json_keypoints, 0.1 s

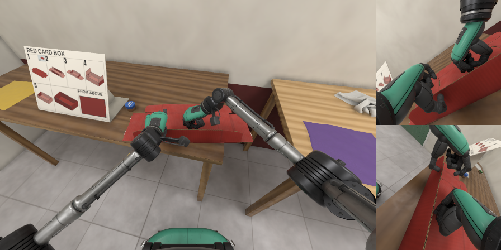R 534 -18 816, 2 -1 -100, 17 98 -1, 0, tips 21 44 80, 17 48 124, 6 43 75, -10 40 66, -23 39 60. L 514 94 863, 45 0 -89, -89 1 -45, 27, tips 16 -18 106, 16 -77 107, 6 -43 74, -10 -40 66, -21 -39 60. Base. Head 0 42. Camera 128 -1 1307, 67 0 -75, 0 -100 0
{"right": {"points": [532.3, -16.8, 936.3, 532.7, -27.9, 816.4, 536.2, -8.2, 816.3], "thumb": [20.6, 43.8, 80.3], "index": [17.2, 47.7, 124.5], "middle": [5.8, 43.2, 74.6], "ring": [-10.4, 39.9, 66.2], "little": [-22.6, 39.0, 59.5]}, "left": {"points": [459.8, 94.2, 970.5, 493.1, 94.0, 852.8, 535.0, 93.7, 874.1], "thumb": [16.1, -17.8, 106.1], "index": [16.3, -76.5, 107.4], "middle": [6.2, -43.2, 74.3], "ring": [-10.1, -40.0, 65.8], "little": [-21.5, -38.5, 59.6]}, "base": [0.0, 0.0, 0.000], "head": [-0.001, 0.734]}

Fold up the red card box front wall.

{"right": {"points": [532.1, -16.4, 920.0, 531.2, -29.0, 800.3, 534.7, -9.3, 799.8], "thumb": [20.6, 43.9, 80.2], "index": [14.5, 66.1, 127.9], "middle": [5.7, 43.4, 74.7], "ring": [-10.4, 39.7, 66.7], "little": [-22.4, 38.9, 60.2]}, "left": {"points": [468.0, 95.1, 966.6, 501.5, 95.3, 849.2, 542.1, 95.0, 869.5], "thumb": [15.6, -17.1, 104.1], "index": [16.2, -76.6, 107.6], "middle": [6.2, -43.1, 74.3], "ring": [-10.3, -40.1, 66.0], "little": [-21.2, -38.4, 59.7]}, "base": [-0.1, -0.1, 0.000], "head": [-0.003, 0.734]}
